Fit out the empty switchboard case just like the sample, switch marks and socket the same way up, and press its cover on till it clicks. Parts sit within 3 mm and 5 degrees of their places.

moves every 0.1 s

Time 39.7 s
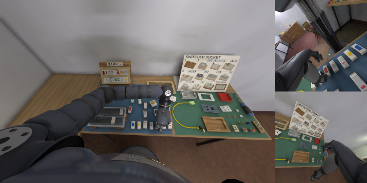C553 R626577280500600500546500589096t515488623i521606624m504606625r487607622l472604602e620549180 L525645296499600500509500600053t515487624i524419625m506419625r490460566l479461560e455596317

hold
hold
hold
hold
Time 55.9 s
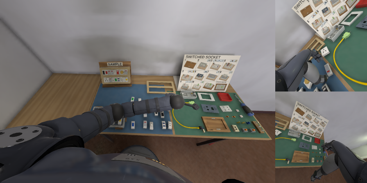C553 R626577280500600500546500589096t515488623i521606624m504606625r487607622l472604602e620549180 L553646330500600499469500405053t515487624i524419625m506419625r490459566l479461560e465612300

hold
L499500500500500500500
L500503500
L500514500e497497505
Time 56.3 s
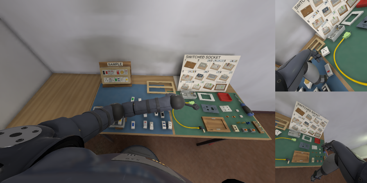C553 R626577280500600500546500589096t515488623i521606624m504606625r487607622l472604602e620549180 L553646330500600500470500405053t515487624i524419625m506419625r490459566l479461560e465612300

L500525500500501500500e495494510
L499527500e495493511
L499521500e497494508
L499512500e499496504
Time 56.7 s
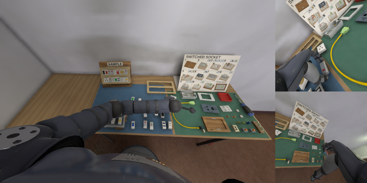C553 R626577280500600500546500589096t515488623i521606624m504606625r487607622l472604602e620549180 L553656329500600500469500405053t515487624i524419625m506419625r490459566l479461560e464609303

hold
hold
hold
Lt500496500i500504500m500504500
Lt500495500i500505500m500505500
